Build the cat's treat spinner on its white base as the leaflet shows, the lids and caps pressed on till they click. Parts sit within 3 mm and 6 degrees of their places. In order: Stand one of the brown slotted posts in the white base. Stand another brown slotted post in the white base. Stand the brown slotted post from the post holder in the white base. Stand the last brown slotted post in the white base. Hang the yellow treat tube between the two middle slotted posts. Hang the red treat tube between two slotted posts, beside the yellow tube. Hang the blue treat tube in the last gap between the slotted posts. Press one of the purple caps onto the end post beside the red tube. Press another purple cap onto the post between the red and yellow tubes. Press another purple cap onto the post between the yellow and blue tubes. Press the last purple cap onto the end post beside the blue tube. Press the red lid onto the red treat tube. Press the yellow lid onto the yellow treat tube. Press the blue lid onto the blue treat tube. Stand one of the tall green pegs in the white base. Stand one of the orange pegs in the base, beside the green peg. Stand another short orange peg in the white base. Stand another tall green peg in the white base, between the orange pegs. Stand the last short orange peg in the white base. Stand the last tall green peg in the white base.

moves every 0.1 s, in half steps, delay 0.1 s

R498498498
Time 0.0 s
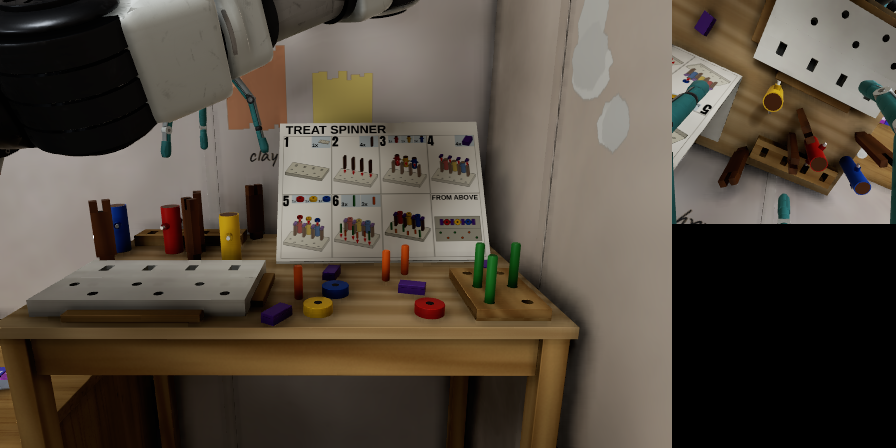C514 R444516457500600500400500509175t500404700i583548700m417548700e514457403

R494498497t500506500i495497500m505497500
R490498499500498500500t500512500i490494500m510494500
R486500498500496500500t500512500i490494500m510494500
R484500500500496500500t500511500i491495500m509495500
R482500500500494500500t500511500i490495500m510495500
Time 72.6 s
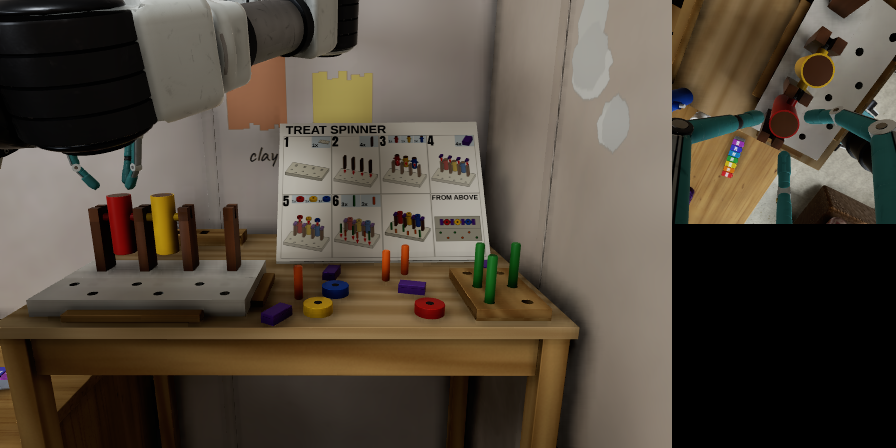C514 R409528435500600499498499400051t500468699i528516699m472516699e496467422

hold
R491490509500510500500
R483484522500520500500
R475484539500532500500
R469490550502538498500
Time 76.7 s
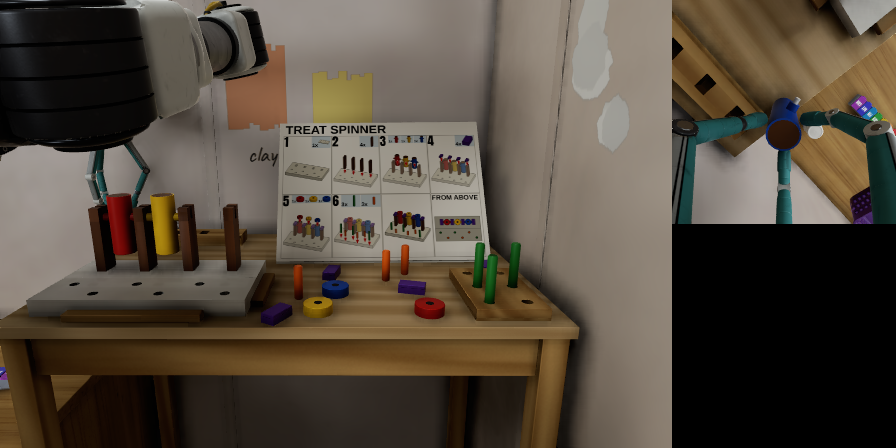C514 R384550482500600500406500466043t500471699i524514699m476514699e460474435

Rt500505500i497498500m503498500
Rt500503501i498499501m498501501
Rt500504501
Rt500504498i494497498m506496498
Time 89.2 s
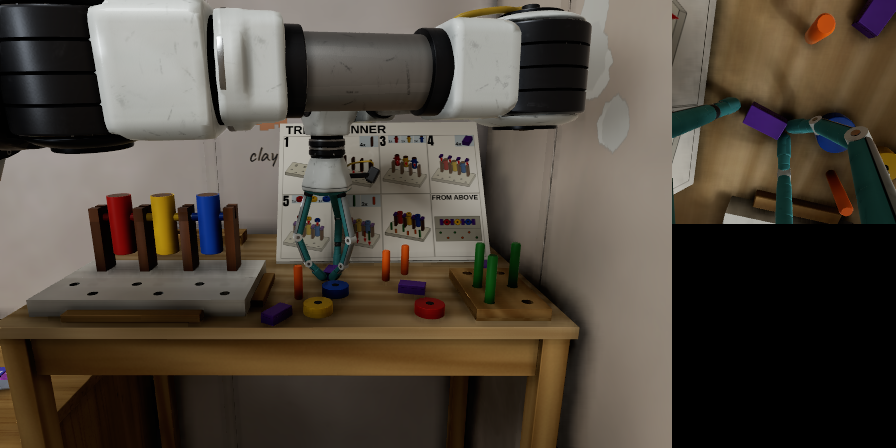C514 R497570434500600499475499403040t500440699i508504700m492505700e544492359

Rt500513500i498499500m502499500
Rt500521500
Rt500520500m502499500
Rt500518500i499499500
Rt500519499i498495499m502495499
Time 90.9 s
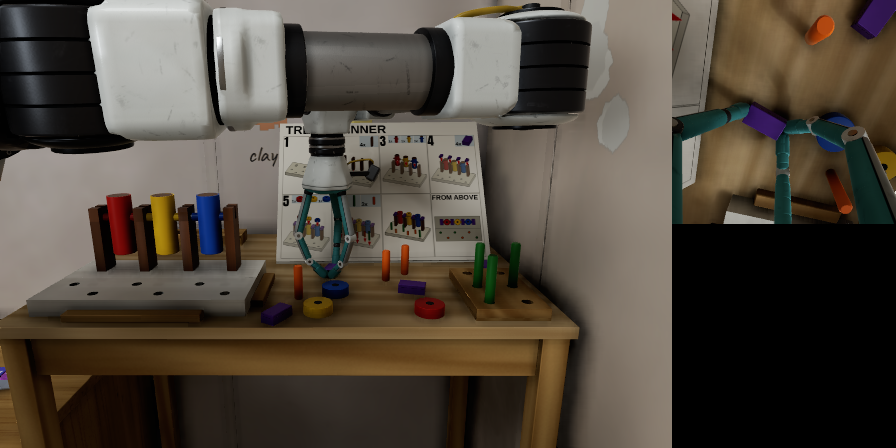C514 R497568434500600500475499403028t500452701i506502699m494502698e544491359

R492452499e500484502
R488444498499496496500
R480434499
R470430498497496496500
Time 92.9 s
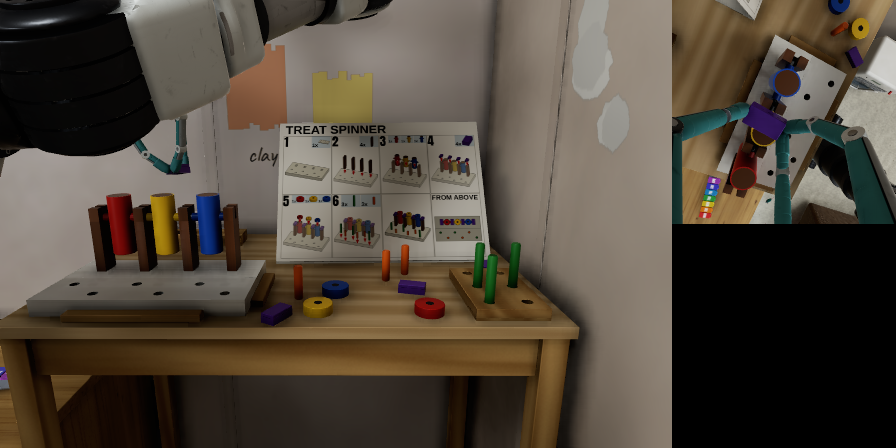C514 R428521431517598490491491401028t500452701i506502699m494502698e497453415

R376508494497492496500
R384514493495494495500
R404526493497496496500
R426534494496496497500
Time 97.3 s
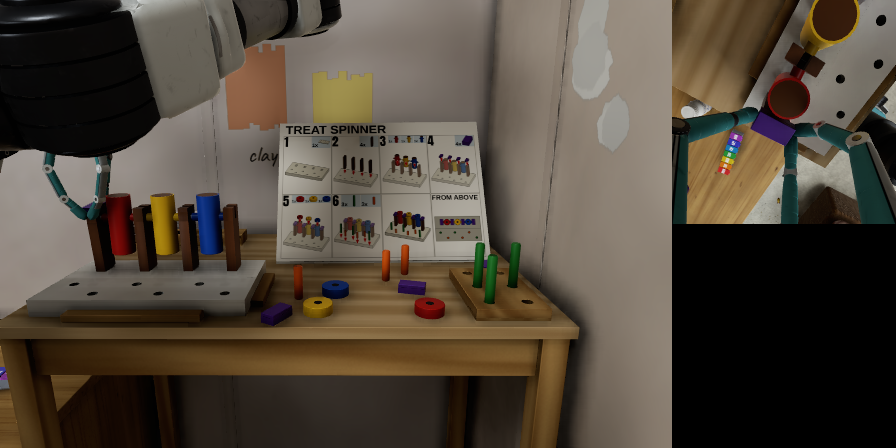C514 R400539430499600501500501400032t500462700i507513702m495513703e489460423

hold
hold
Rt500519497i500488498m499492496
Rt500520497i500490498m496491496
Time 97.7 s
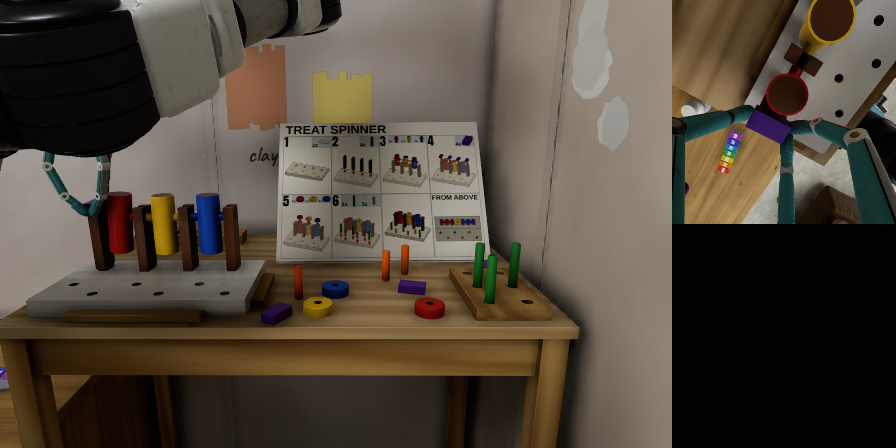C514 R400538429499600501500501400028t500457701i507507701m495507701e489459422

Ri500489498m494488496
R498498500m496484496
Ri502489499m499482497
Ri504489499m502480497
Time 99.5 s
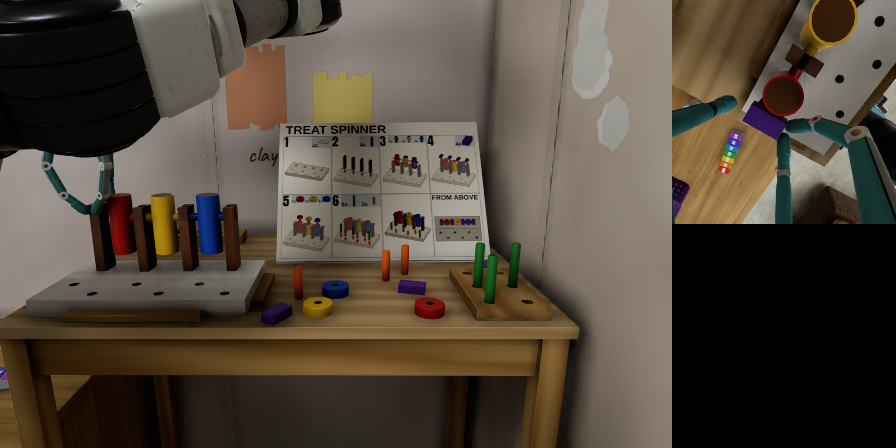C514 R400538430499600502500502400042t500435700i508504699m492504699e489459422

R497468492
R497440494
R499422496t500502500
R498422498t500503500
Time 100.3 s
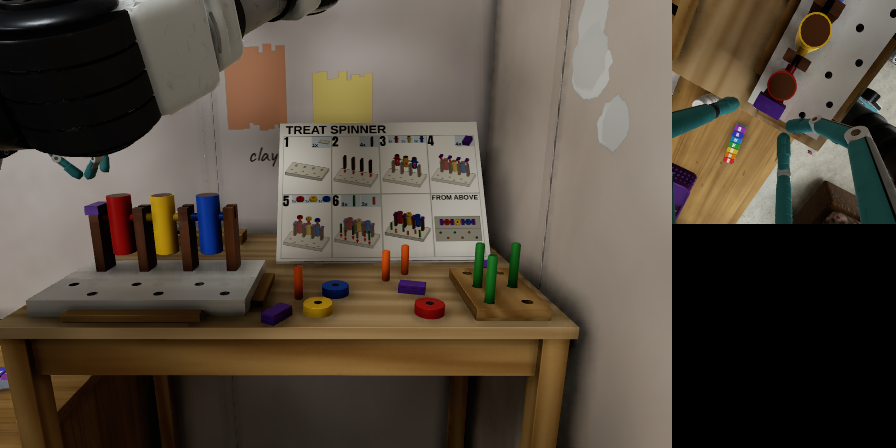C514 R400523429499600502500502400040t500439700i508504699m492504699e489453419

hold
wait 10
R508484497500496500500
R523474497500490498500
R549470494500484498500
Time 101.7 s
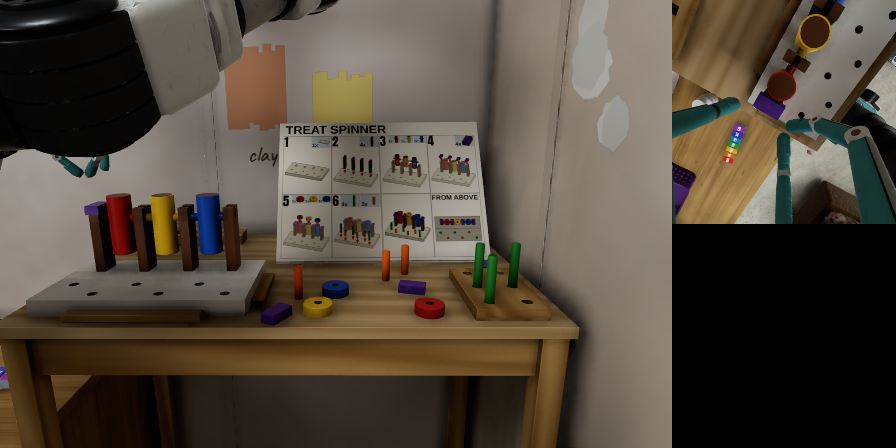C514 R401522429499600502501502400040t500439700i508504699m492504699e489453419

R572480491500480498500e571510463
R598490491500476500500e595526450
R614498491500472500500e609536438
R622508490500470500500
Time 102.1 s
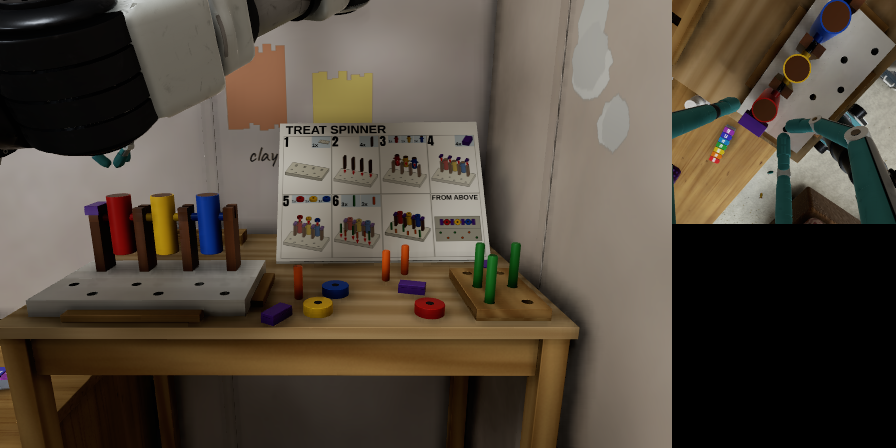C514 R417519428498600502516502401039t500439700i508504699m492504699e505456410

R626514490500468498500
R626518490501468496500
R625520488499468496500
R624522490498468498500e587556403
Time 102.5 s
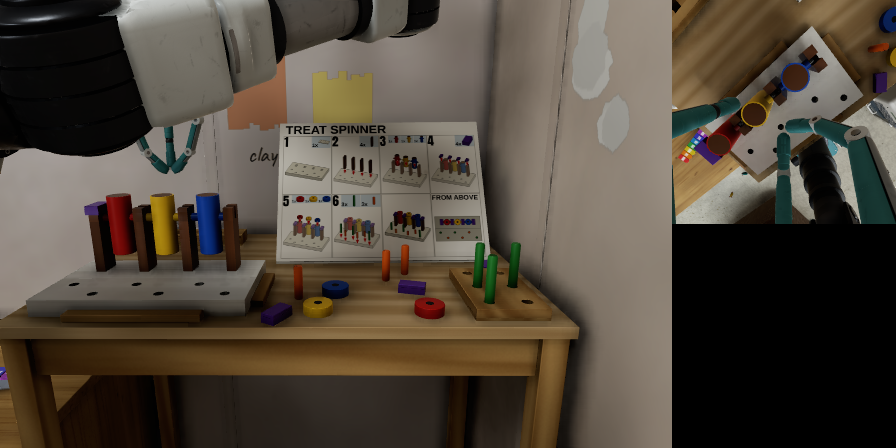C514 R438521426498600502533502406039t500439700i508504699m492504699e520463400

R624526490498468498500e580558398
R624528490500468498500e573554389
R623530488500468498500
R623532488500468498500
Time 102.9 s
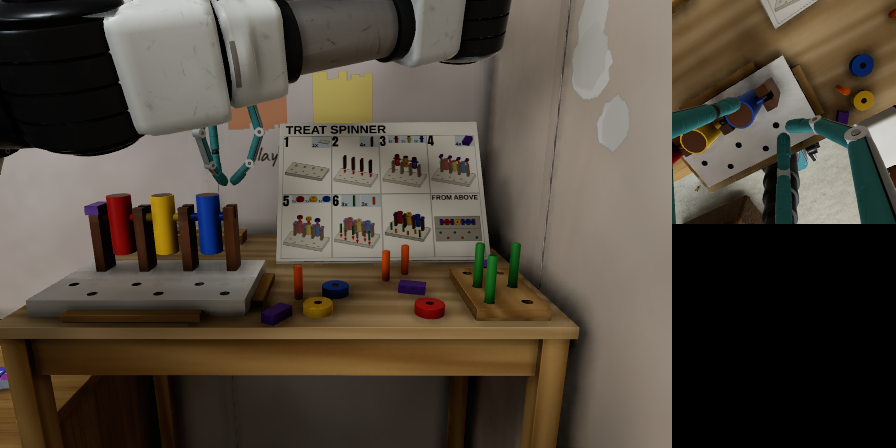C514 R464527425498600501553502415039t500439700i508504699m492504699e537476377

R622532490500468498500
R622534490501468496500
R622534490501466496500
R620536490500466498500
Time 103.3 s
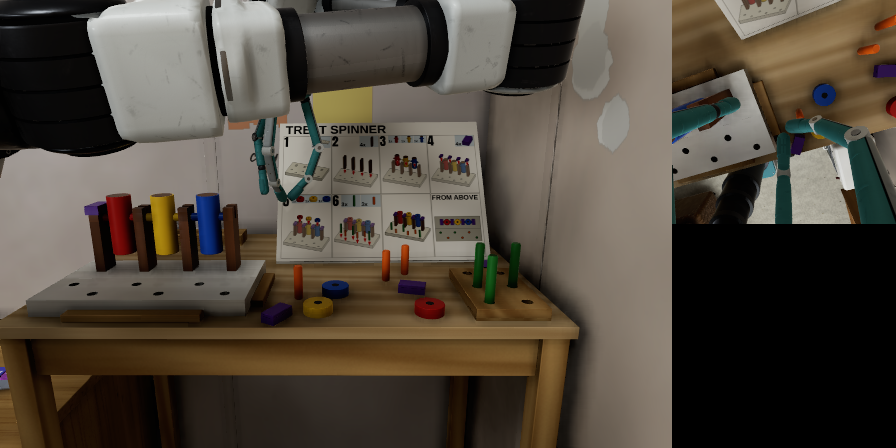C514 R486534423499600501569501428039t500439700i508504699m492504699e544484359

R620538490500468498500
R620542490500468498500
R620544492500468498500
R618546491500468498500
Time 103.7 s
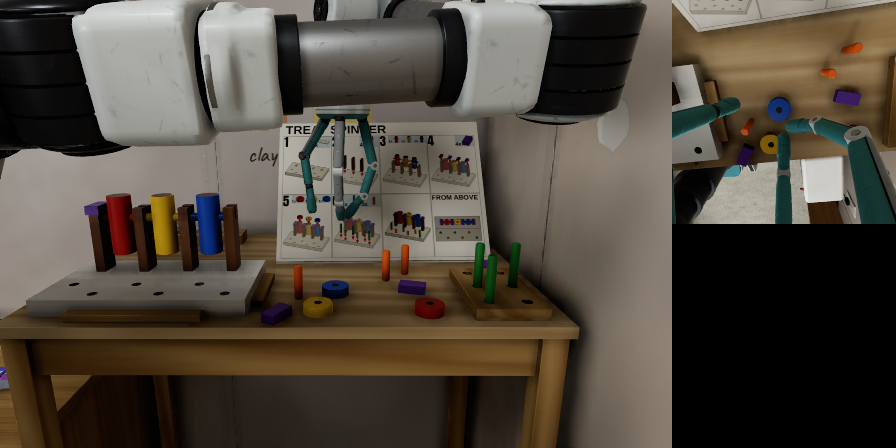C514 R508542422499600500582501443039t500439700i508504699m492504699e546490343

R616548491500468498500
R610552490500468498500
R600554491500470498500
R582554493500474498500
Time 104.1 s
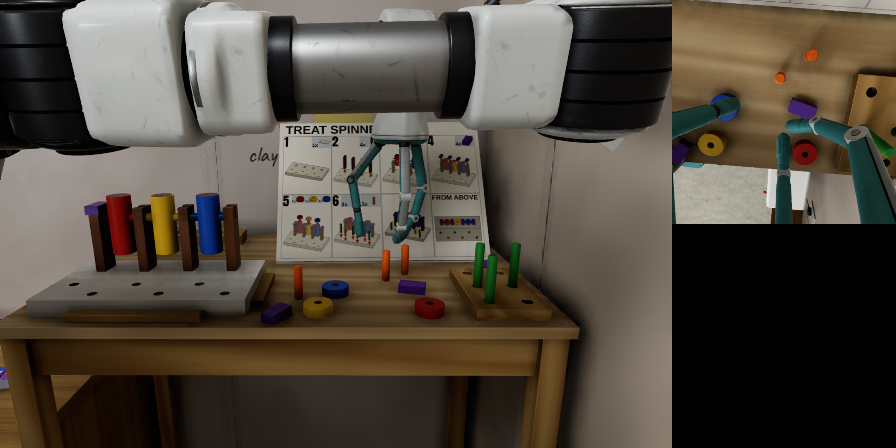C514 R527550420499600500591501458039t500439700i508504699m492504699e545492335

R563552494500478498500e499512478
R539544495500484498500
R521536497502490498500
R506520499
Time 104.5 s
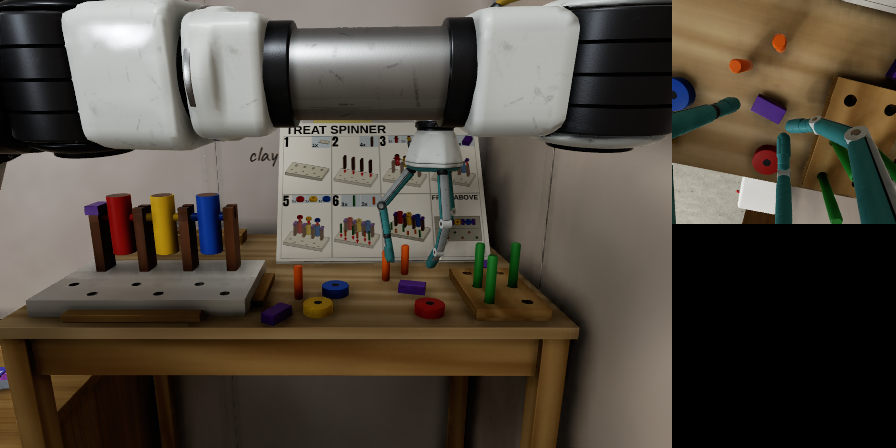C514 R538559420499600499595501470039t500439700i508504699m492504699e545494331

R498508498
hold
hold
hold
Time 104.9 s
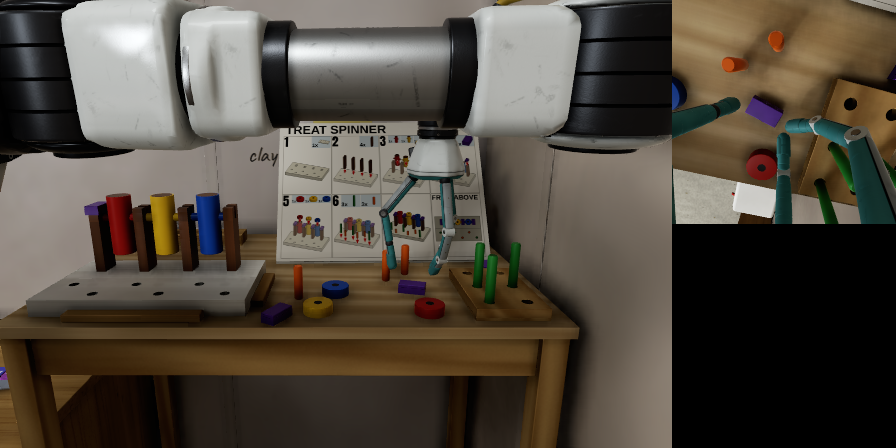C514 R538562420499600500596501471039t500439700i508504699m492504699e545494330

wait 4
R498494498
hold
hold
R496498497
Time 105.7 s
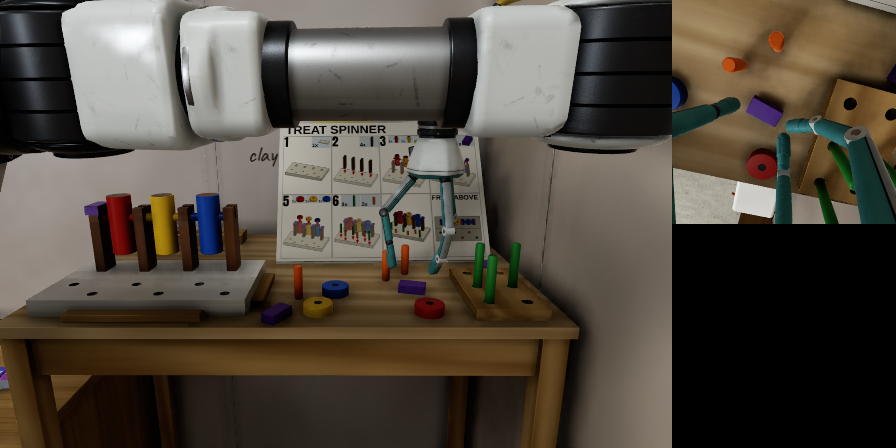C514 R538561420499600500596501471039t500439700i508504699m492504699e545494330

hold
R496506497
R494518497
R494530497
R494534497
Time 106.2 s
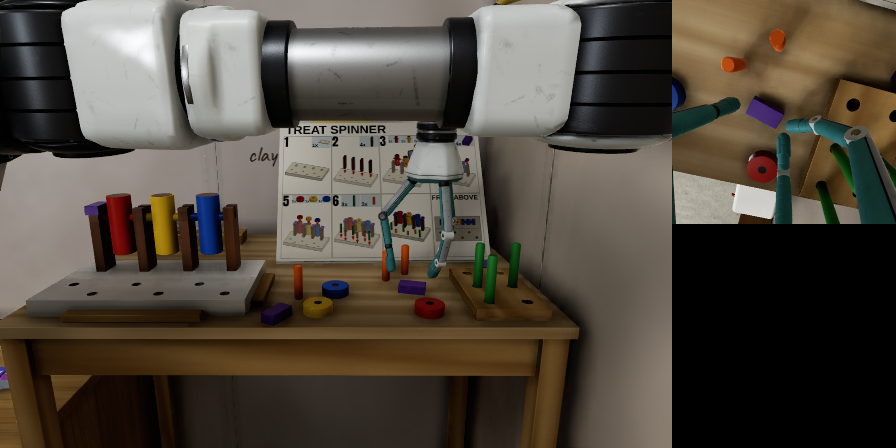C514 R538564420499600500596501471039t500439700i508504699m492504699e545494330

R496530497
R496522497
R494512499500500498500
R492504499
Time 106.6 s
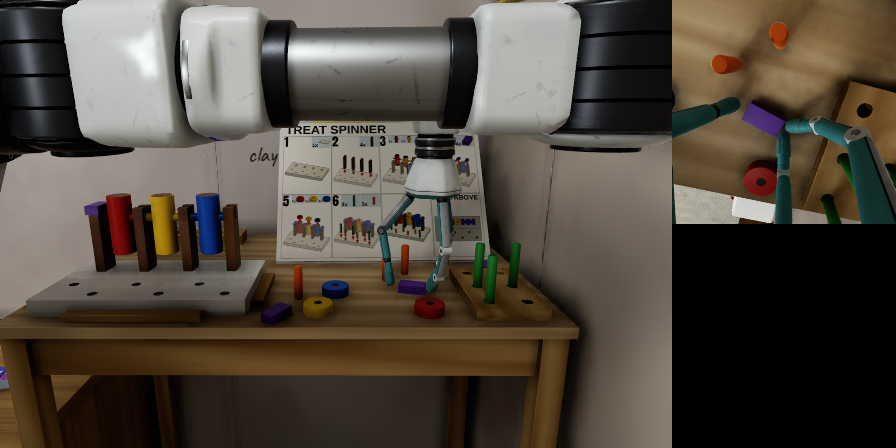C514 R538569419499600500596501471039t500439700i508504699m492504699e545494330

hold
hold
hold
Rt500514500i498499500m502499500
Rt500522500
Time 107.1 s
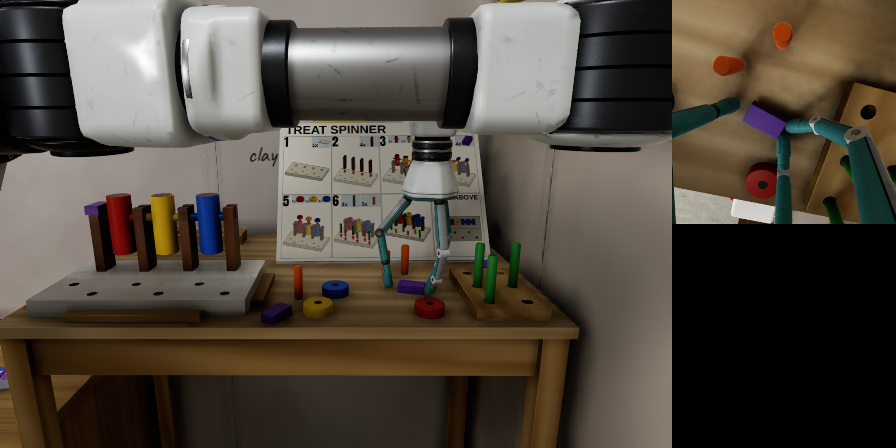C514 R537570420500600500596500471039t500440700i508504699m492504699e545494330

Rt500521500
Rt500520499i498499500
Rt500522497i497496499m502496499
R498498500t500523496i497491498m503491499
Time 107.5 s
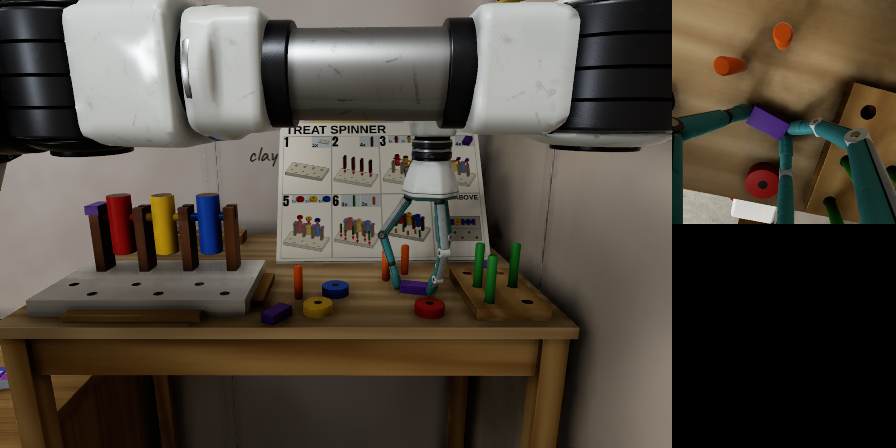C514 R537569420500600500596500471030t500457700i506508700m494508700e545494330

Rt500523496i496485497m504486498
Rt500523496i496480495m505480496
Ri494478494m507478494
hold
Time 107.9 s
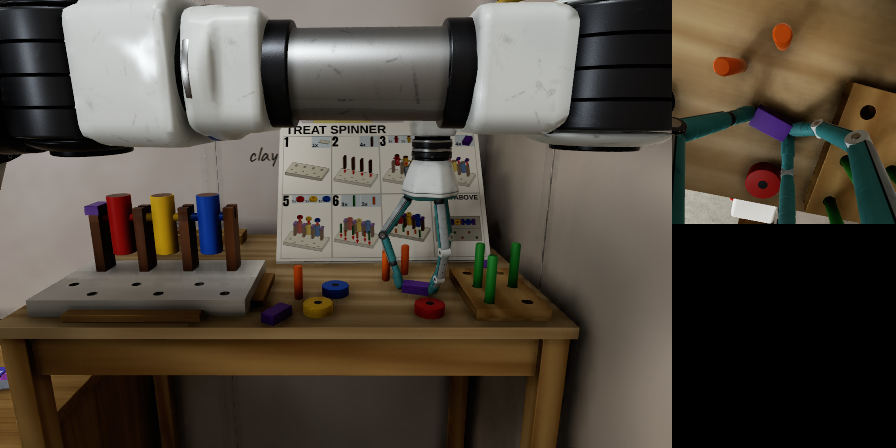C514 R537569420500600500596500471029t500458700i506508701m494508701e545494330

hold
hold
R496490497
R496480497
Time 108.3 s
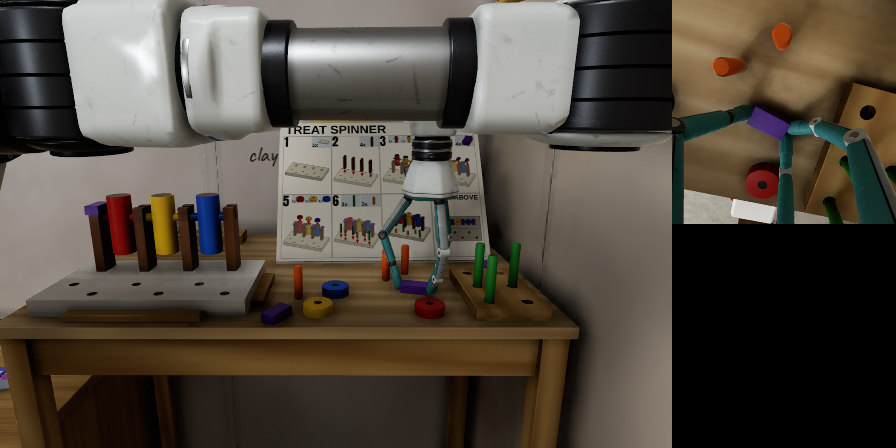C514 R537569420500600500596500471028t500456700i506506700m494506701e545494330

R496468499500504502500
R494460499500508502500
R486452500502512502500
R478446499502514502500
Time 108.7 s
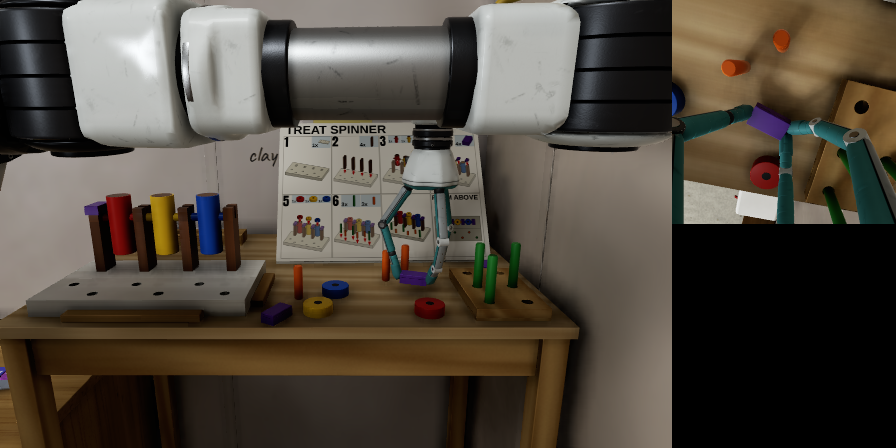C514 R536563420499600500594501467028t500456700i506506700m494506701e545494331

R466442500502518502500
R454440500501520504500
R439440502501522504500
R427438504501524504500
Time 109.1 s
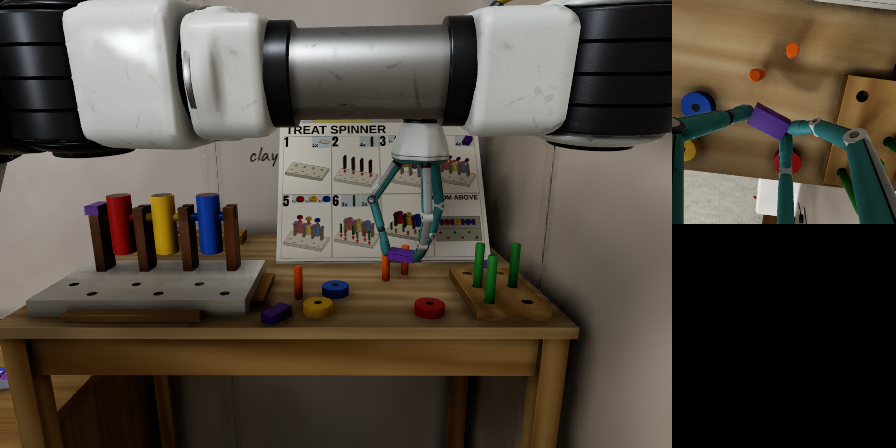C514 R530554420497600502591503458028t500456700i506506700m494506701e545494331

R415440505501528506500
R404442506501530506500
R395444504501532508500
R386444505501534508500
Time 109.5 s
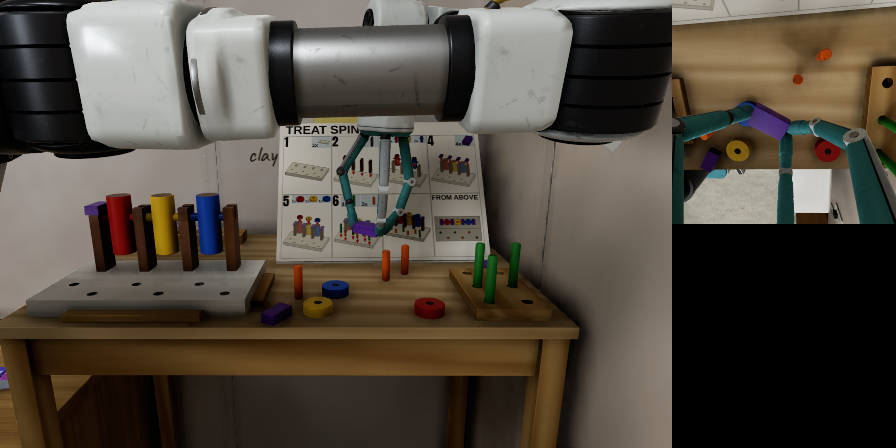C514 R515544421495600504582506443028t500456700i506506700m494506701e546492336

R382448507501536508500
R380452506501536508500
R378458506499536510500
R376460506499536510500
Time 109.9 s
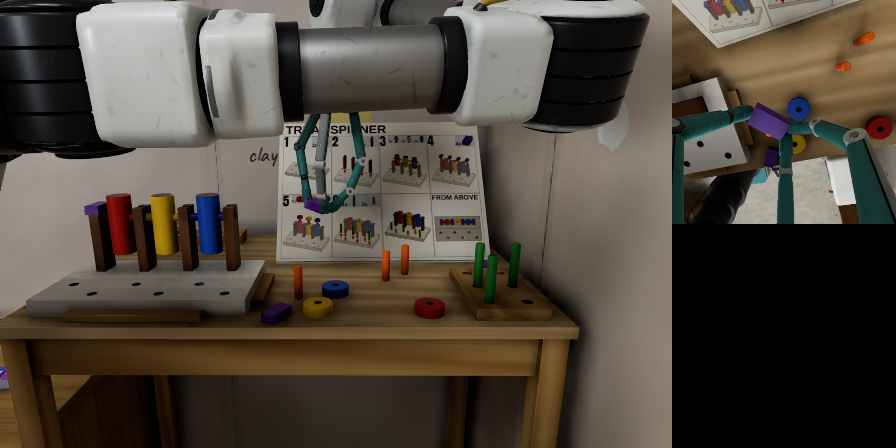C514 R494535423491599506567510427028t500456700i506506700m494506701e545491346

R376462508499536510500
R374466508499534510500
R374470506499534510500
R372472505499536510500
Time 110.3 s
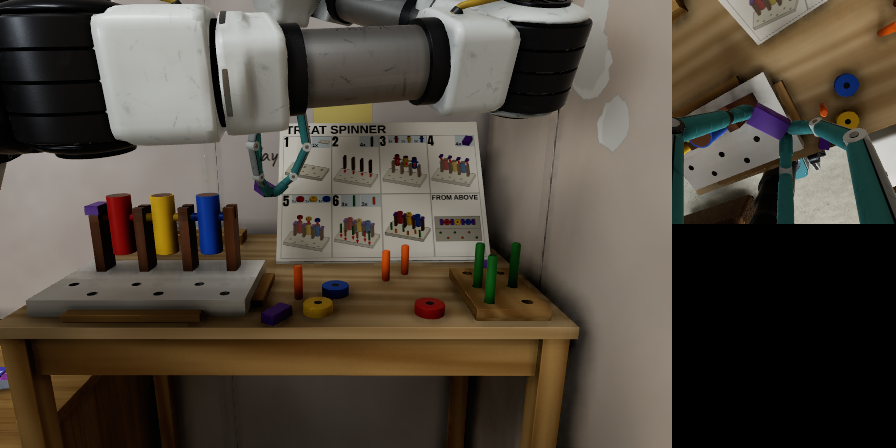C514 R469529425487599508547513413028t500456700i506506700m494506701e542487366

R372476505499536510500
R372478507498536512500
R372484507498534512500
R372488507498534512500
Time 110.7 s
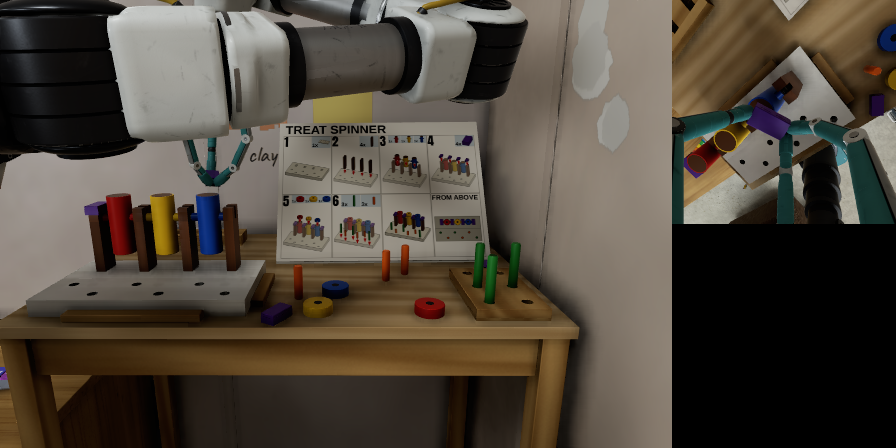C514 R449525426483598510528514405028t500456700i506506700m494506701e537484381

R376496506497534510500
R384504505497532510500
R403516503499528510500
R423524502499522508500
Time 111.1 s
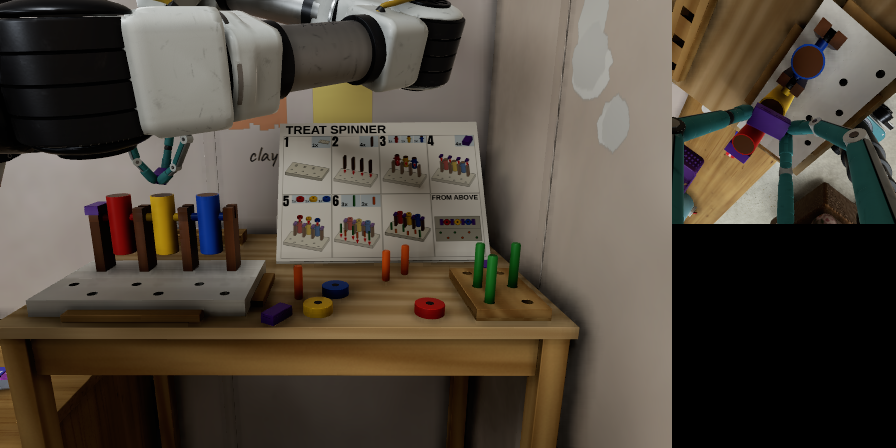C514 R425526428480597512505513401028t500456700i506506700m494506701e523479402

R452530500499516506500e492454499
R474530499499510504500
R490518497499506504500
hold
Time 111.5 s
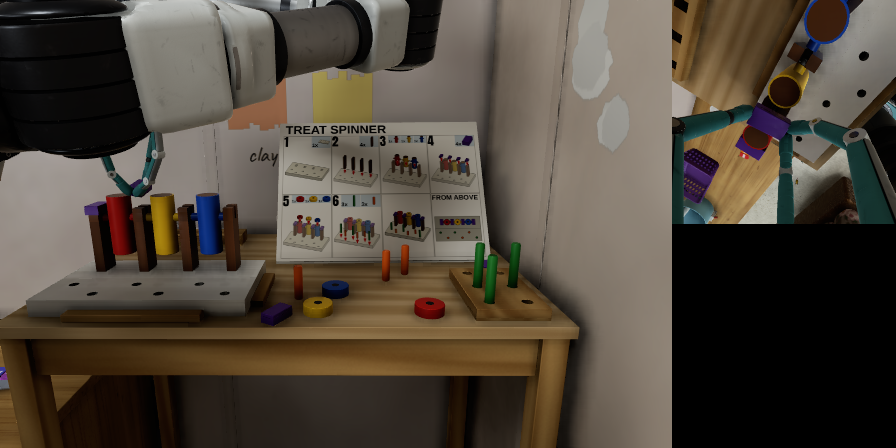C514 R419531428478597513497513401028t500456700i506506700m494506701e520473403

hold
hold
hold
R500508500500502502500
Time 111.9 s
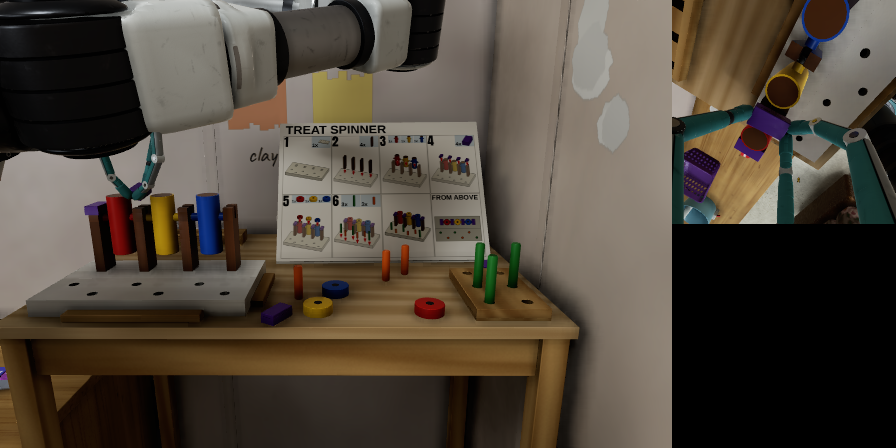C514 R419531428477597513497512401028t500456700i506506700m494506701e521474403

R502518502497504504500
R502522500
R500518498
R496510497
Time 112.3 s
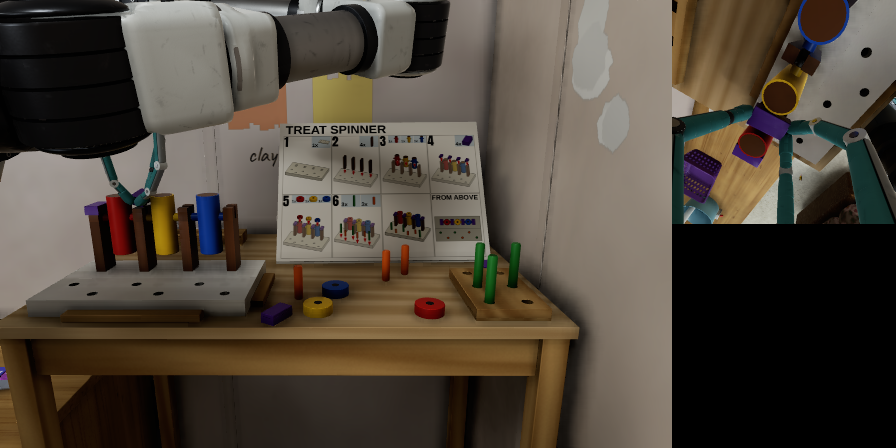C514 R419534429476596512495511401028t500456700i506506700m494506701e522476402

R496504499
R492500501
R487500504
R487498506
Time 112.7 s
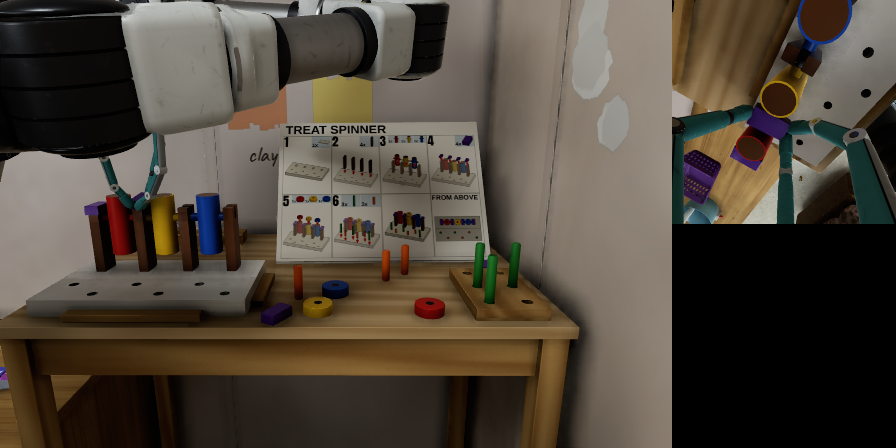C514 R419536429476596512495511401028t500456700i506506700m494506701e521476403

R491498507
R493498507493500493500
R491498505486500484500
R487498506481500473500
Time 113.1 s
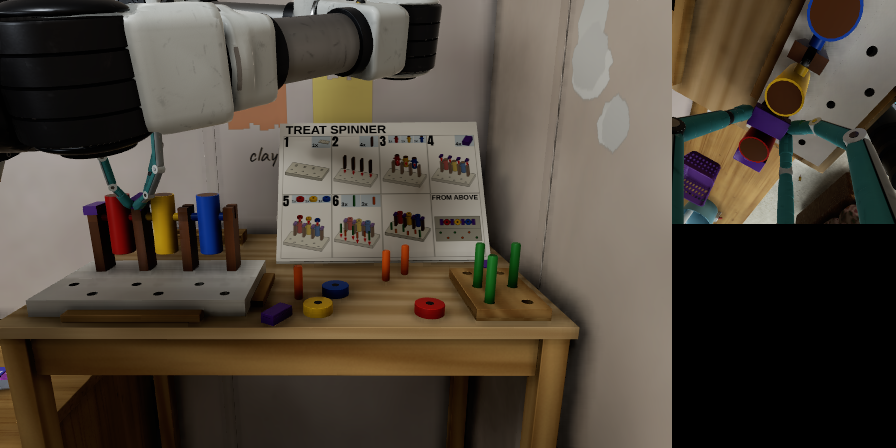C514 R418536430478597510495509401028t500456700i506506700m494506701e520476404

R485500506480500467500
R490502501486500472500
R495502495492500481500
R501500494499500490500
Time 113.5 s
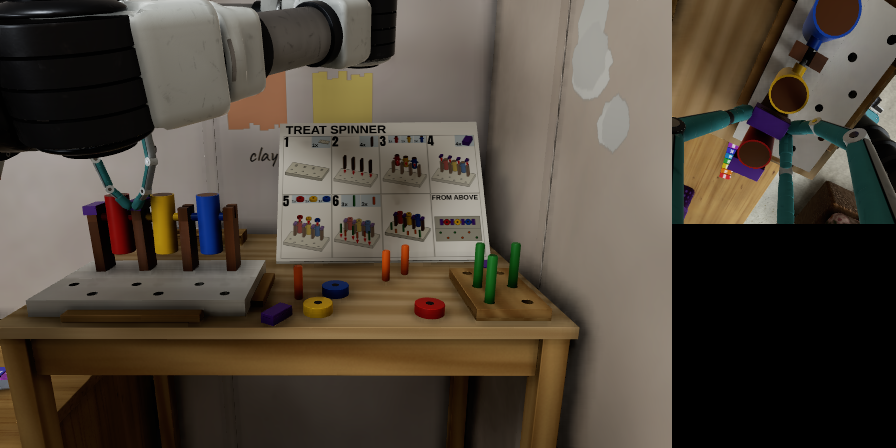C514 R417536431496600499496498400028t500456700i506506700m494506701e507471415

hold
hold
hold
hold
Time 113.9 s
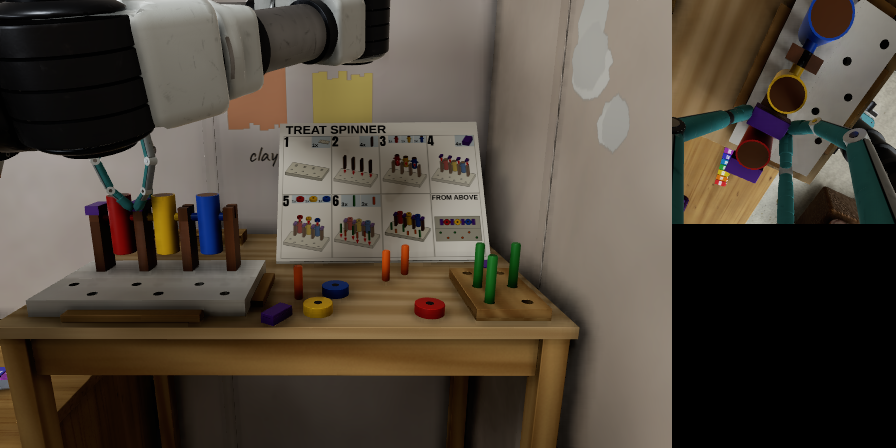C514 R418536430498600499496499400028t500456700i506506700m494506701e506471416

hold
hold
R496500497
hold
hold
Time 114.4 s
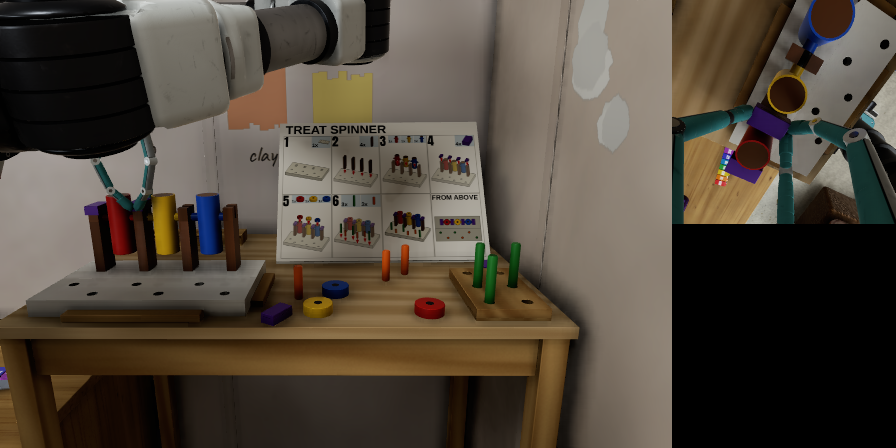C514 R418536430498600499496499400028t500456700i506506700m494506701e506471416

hold
R499504496
R499510496
R499516496
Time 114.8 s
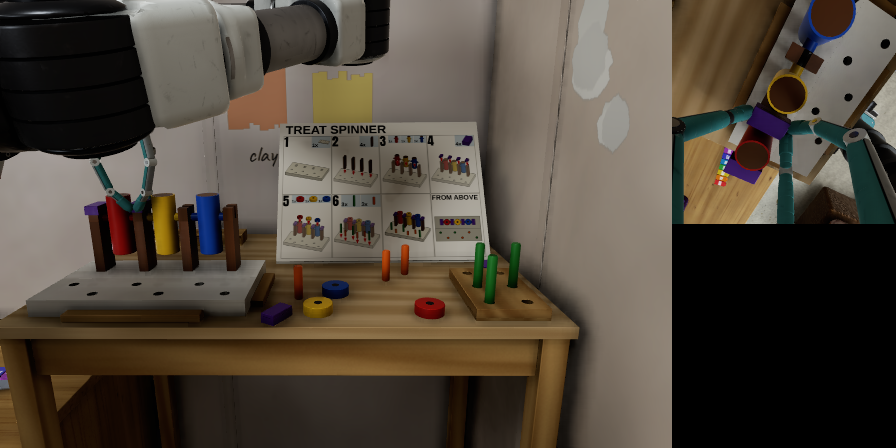C514 R418538430498600499496499400028t500456700i506506700m494506701e506471416

R498518498
R498522500
R498522500
R498520500
